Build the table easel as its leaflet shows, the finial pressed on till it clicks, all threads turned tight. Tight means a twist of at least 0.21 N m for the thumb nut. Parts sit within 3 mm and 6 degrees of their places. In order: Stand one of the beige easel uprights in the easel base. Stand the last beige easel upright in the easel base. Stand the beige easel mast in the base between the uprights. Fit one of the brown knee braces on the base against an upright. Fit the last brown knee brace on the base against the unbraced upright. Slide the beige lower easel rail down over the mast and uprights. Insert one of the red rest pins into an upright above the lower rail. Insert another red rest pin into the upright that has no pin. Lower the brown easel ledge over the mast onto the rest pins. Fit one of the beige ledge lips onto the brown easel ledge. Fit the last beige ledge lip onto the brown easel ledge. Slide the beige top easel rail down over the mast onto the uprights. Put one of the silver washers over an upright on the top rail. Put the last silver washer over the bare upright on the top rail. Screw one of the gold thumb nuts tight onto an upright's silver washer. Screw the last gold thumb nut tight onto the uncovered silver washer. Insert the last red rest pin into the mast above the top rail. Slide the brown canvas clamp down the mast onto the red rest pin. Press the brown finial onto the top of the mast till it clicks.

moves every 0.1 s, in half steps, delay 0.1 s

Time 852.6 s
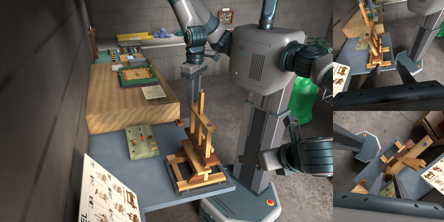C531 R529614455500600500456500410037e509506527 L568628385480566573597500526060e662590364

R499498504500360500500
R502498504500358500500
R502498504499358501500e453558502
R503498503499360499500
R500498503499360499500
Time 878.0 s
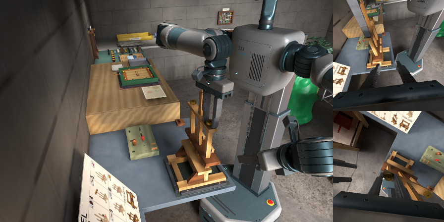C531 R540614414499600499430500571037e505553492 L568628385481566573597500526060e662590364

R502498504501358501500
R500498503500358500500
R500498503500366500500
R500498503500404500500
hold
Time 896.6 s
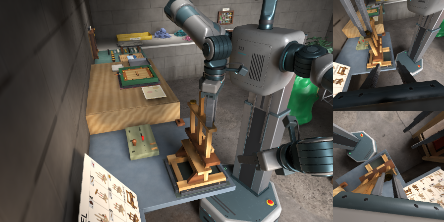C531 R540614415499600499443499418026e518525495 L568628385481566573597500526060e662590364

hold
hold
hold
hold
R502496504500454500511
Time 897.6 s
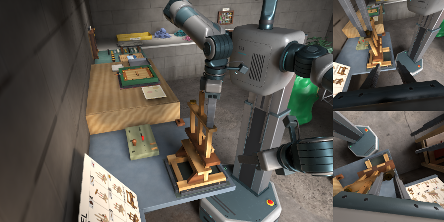C531 R540614415499600500506500400037e514531495 L568628385481566573597500526060e662590364

R502498504500358500500
R502498504501358501500
R502498504501360501500
R500498503501360501500e489536492
R500498503500358500500
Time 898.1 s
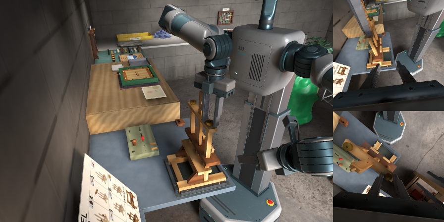C531 R540614415499600500583501445037e509539494 L568628385481566573597500526060e662590364

R500498503500358500500
R502500504500358500500
R502500504501358501500
R502498504501358501500
R500498503501360501500
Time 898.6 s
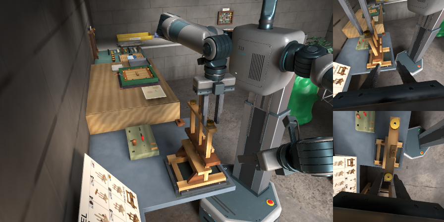C531 R540614415499600499590501543037e507546494 L568628385481566573597500526060e662590364

R500498503501360501500
R500498503500360500500e497522494
R502498504500358500500
R502498504500358500500
R502498504501358501500
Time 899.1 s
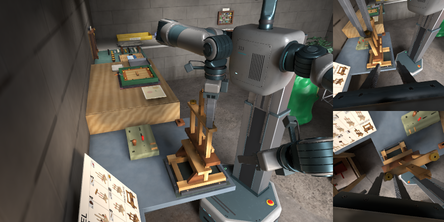C531 R540614415499600499511501599037e505550493 L568628385481566573597500526060e662590364

R500498503501358501500
R500498503501358501500
R500498503501358501500
R502498504501360501500
R502498504501360501500
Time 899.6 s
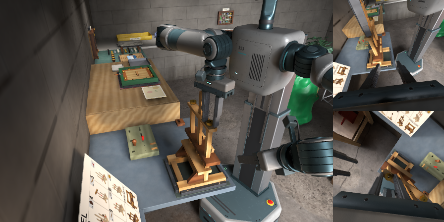C531 R540614415499600499420500560037e505555492 L568628385481566573597500526060e662590364

R502498504501358501500
R502498504501366501500
R502498504500404500500
R500498503500448500500
hold
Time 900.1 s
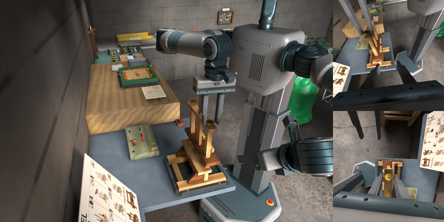C531 R540614415499600500403499476037e505558492 L568628385481566573597500526060e662590364

R500498503500496500463
hold
hold
hold
R502498504500506500500
R502498504500542500500
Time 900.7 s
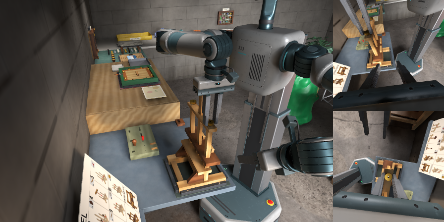C531 R540614415499600500404499472027e505558491 L568628385481566573597500526060e662590364

R502498504499582499500
R502498504499614499500
R502498504499626499500
R500498503499630499500e506482500
R500498503499630499500
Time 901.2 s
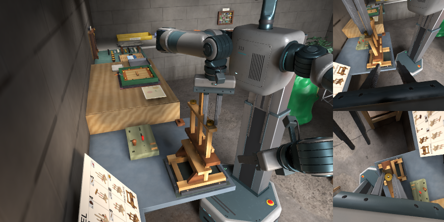C531 R540614415499600500407500536027e505555492 L568628385481566573597500526060e662590364

R500498503499630499500
R502498504500630500500
R502498504500630500500
R502498504500632500500
R500498503500632500500
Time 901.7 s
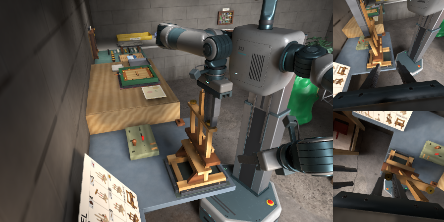C531 R540614415499600499474500597027e505551493 L568628385481566573597500526060e662590364

R500498503500632500500
R500498503500630500500
R502498504499630499500
R502498504499630499500
R502498504499630499500e510472501
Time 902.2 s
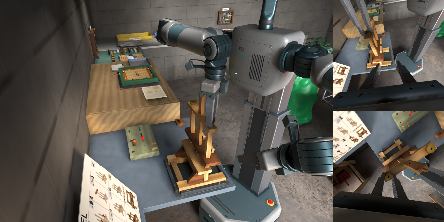C531 R540614415499600500563501577027e506547493 L568628385481566573597500526060e662590364

R500498503499632499500
R503498503499632499500
R503498503500632500500
R501496501500630500500
R500496503500630500500
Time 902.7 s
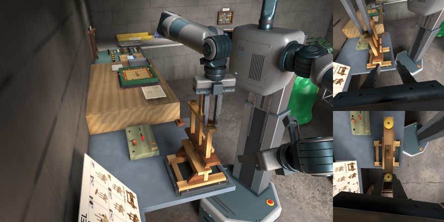C531 R540614415499600500600501493027e509541494 L568628385481566573597500526060e662590364

R500496503497624500500
R500496503499588501500
R502496504499548501500
hold
hold
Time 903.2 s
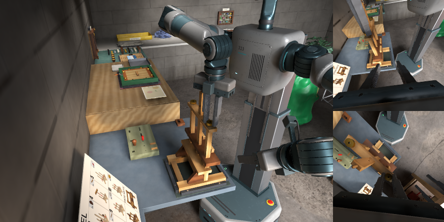C531 R540614415499600499574500433027e510537494 L568628385481566573597500526060e662590364

hold
hold
R500496503500462500510
R500496503500426500500
R500496503501396501500
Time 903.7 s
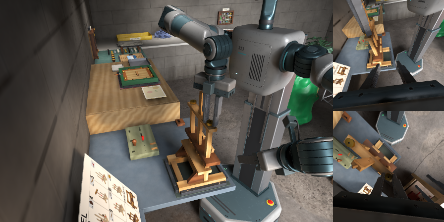C531 R540614414499600499584500446037e509538494 L568628385481566573597500526060e662590364

R502500504501388501500
R502500504501386501500
R502498504500384500500
R500498503500384500500
R499498504500390500500
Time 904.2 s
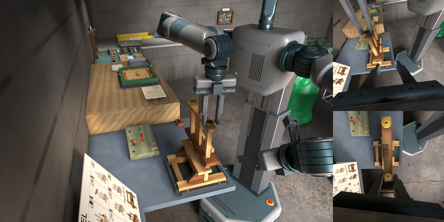C531 R540614415499600499597501525037e507544494 L568628385481566573597500526060e662590364

R500500503500422500500
R502500504500458500500
R502498504
R502498504500496500463
hold
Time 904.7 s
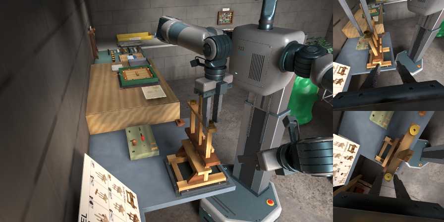C531 R540614415499600499582501557027e506547493 L568628385481566573597500526060e662590364

hold
hold
R502498504500508500500
R502498504500542500500
R502498504500580500500e511482497
R502498504500610500500
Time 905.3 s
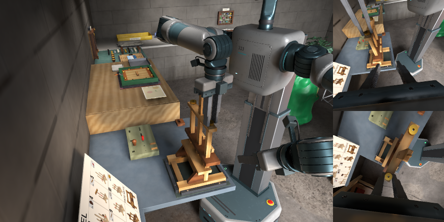C531 R540614415499600499589501546027e507545494 L568628385481566573597500526060e662590364

R500498506500620500500
R502498504500606500500
R500498506500588500500
R502498504500576500500
R502498504500570500500
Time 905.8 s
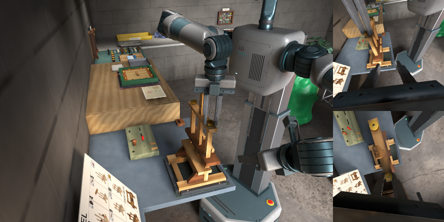C531 R540614414499600500596501474027e509540494 L568628385481566573597500526060e662590364

R502498504499568501500
R500498503497568500500
R500498503497568500500
R500498503499564499500
R500498503500546500500
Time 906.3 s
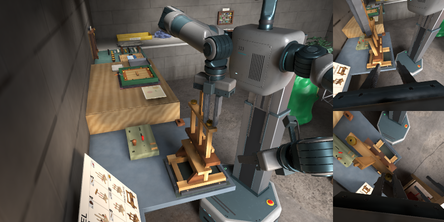C531 R540614415499600499573500431026e510537495 L568628385481566573597500526060e662590364

R500496503500526500500
hold
R502496504
hold
hold
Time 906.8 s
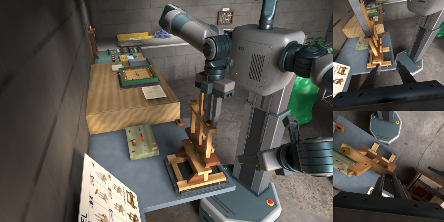C531 R540614414499600499562500421026e510537494 L568628385481566573597500526060e662590364

R502496504500502500511
hold
hold
hold
R500494503
R500484503
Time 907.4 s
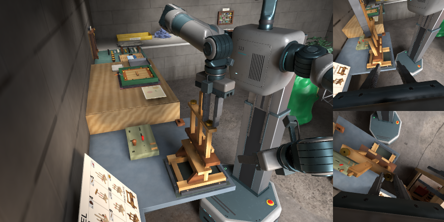C531 R540614415499600500561500421037e511536494 L568628385481566573597500526060e662590364

R494470497497498500500
R481460488494492500500
R457460478492484500500
R430470478487472502500
R408482492484466502489
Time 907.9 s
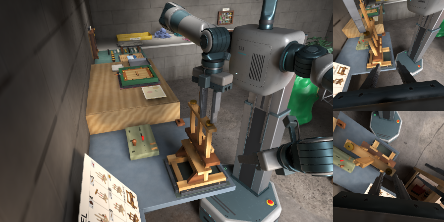C531 R535607411499600495567497426037e510535496 L568628385481566573597500526060e662590364

R394492518482460502500
R391496548479458502500
R393498569479458502500
R399500583479458502500e411524625
R404506588480458500500e417534628
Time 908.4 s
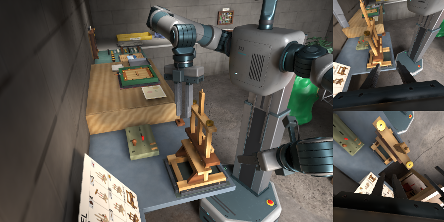C531 R512607419502598481586489450026e492539516 L568628385481566573597500526060e662590364

R410516591480456500500e422546630
R416528591480456500500e431556630
R420542592479456502500
R426552592479458502500
R431562589480458500500
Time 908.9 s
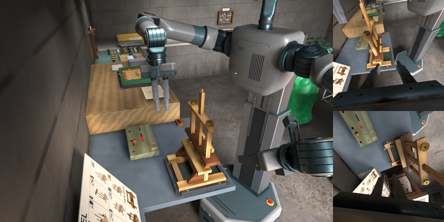C531 R494613438509594468597485482026e477551544 L568628385481566573597500526060e662590364

R437570586480458500500
R442578583482458502500
R447586585480458503500
R451590583479458502500
R452592582479456502500
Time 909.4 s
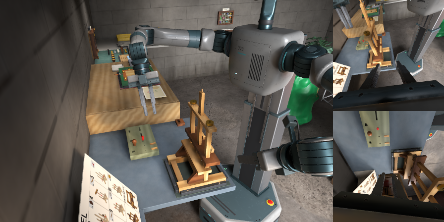C531 R480632456520589458597486517026e472569568 L568628385481566573597500526060e662590364

R455594579479456502500e503582581
R456596577479456502500
R458598579480458500500
R461598579479458502500
R461598579480458503500
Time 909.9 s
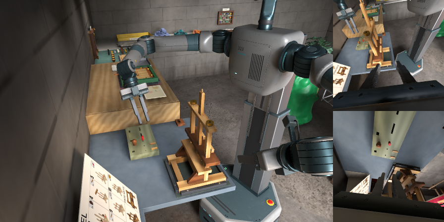C531 R472650471533583454589490545026e473586584 L568628385481566573597500526060e662591364

R462598577480456503500
R465592572482460502500
R472582559484466502500
R483564541487474502500
R493540524
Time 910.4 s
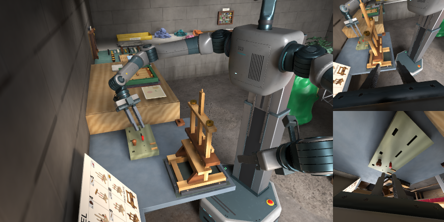C531 R465669484544577454573498568026e476599588 L568628385481566573597500526060e662591364

R499522510496492502500
hold
hold
R503500500
hold
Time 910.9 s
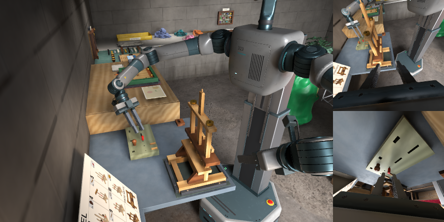C531 R464672485545577454571500571026e476601588 L568628385481566573597500526060e662591364

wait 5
R501500501
hold
hold
R504502498
R507508496
R511516491
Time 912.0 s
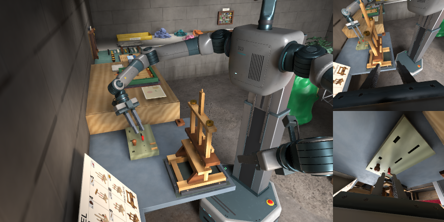C531 R465673485545577455571500571026e476602587 L568628385481566573597500526060e662591364

R515524490
R518528487
R519530485e500512480
R519528485
R515524487
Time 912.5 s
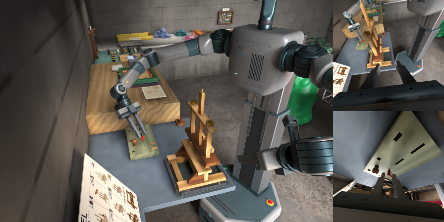C531 R468679482545577455571500571026e477604585 L568628385481566573597500526060e662590364

R511516491
hold
R503504500
R503500503
R503500503500500500474
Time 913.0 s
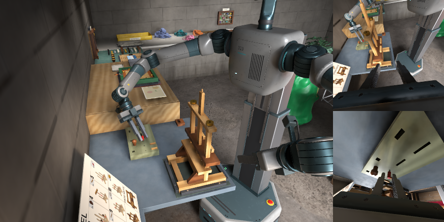C531 R469681480545577455571500571026e477605584 L568628385481566573597500526060e662590364

hold
R501498501
hold
R501494501
R501488501
R501478501
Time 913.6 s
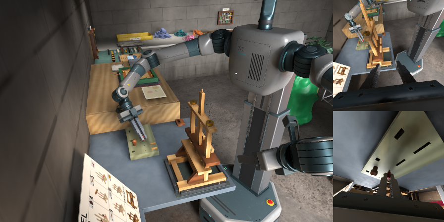C531 R470681480545577455571500571011e477605584 L568628385481566573597500526060e662590364

R501466501
R501452501
R501440501
R507430501500498503500
R516422501499498507500
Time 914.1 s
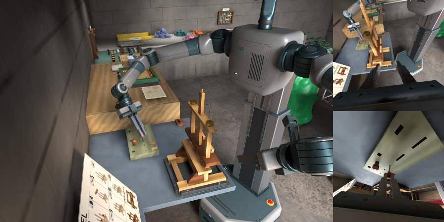C531 R470673480545577455571500571011e476601586 L568628385481566573597500526060e662590364

R530412498499496516500
R547402495501492525500
R562394493501490534500e493424519
R569390491499490538500
R575390491499488541500
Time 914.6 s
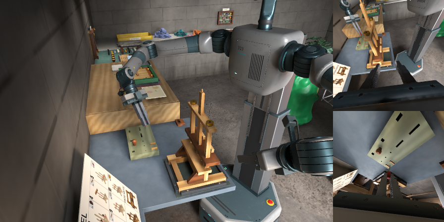C531 R477654479534583456567511574011e475587592 L568628385481566573597500526060e662590364

R576390490499488541500
R578390488499488541500
R578390488499488541500
R579390487499488541500
R579390487501488542500e494412439
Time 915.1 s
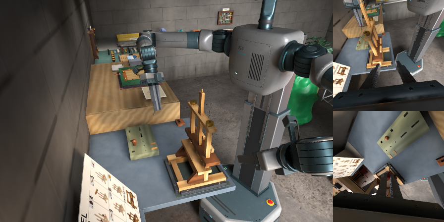C531 R493631477511590458554530578011e474572589 L568628385481566573597500526060e662590364

R585392484501490542500e497404422
R586396483501490542500e502398408
R590402478501488542500e509396392
R594406474501488542500e518390377
R601416469499488541500e534382363
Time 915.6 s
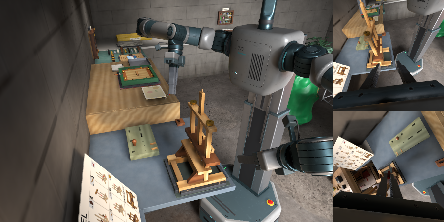C531 R511609473486590458536544582011e475550569 L568628385481566573597500526060e662590364

R607428464499490541500
R612442458501490542500
R616456454501488542500
R618472446501488542500
R615488441499488541500e634420310
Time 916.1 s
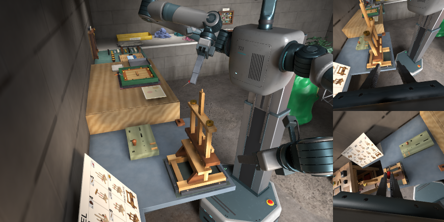C531 R534596464462581456514552584011e491526533 L568628385481566573597500526060e662590364

R606506433499488541500e647440317
R590524426498488542500e652468327
R563544419498488542500
R532562417499488541500
R503566425501490537500
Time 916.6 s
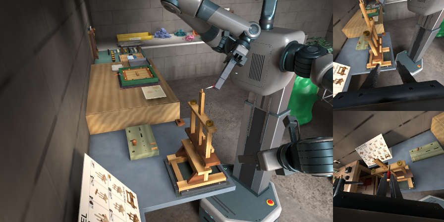C531 R553600448442566452491553584011e520519498 L568628385481566573597500526060e662590364

R480558440499492530500
R471540461499494521500
R473522479
R483508492
R490502499
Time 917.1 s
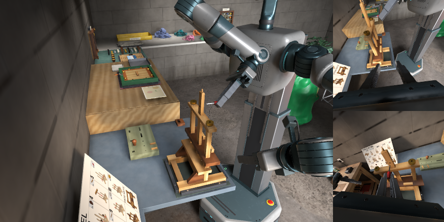C531 R549610437434556449478550584011e526525489 L568628385481566573597500526060e662590364

hold
hold
hold
hold
hold
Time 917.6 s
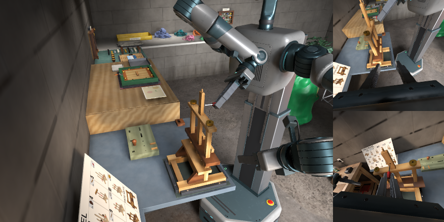C531 R549610437434556449478550584011e526525489 L568628385481566573597500526060e662590364

hold
hold
R500498506
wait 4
R499498504
R496498504
R492498503
R490498502
